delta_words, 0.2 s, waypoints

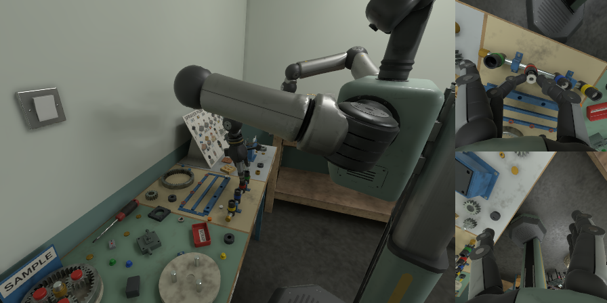R 309 378 1098, 1 100 1, 92 -1 38, 126, tips 0 -75 145, 23 74 147, 0 74 147, -23 74 147. L 73 462 767, 21 98 -3, -6 -2 -100, 15, tips 0 18 145, 23 -94 136, 0 -15 147, -23 -94 137. Base. Camera 553, 1 42 91, 100 -3 0

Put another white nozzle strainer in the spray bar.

R near 1 L down 2 close 15t500497500i500496496m500503499r500495496 B500500500
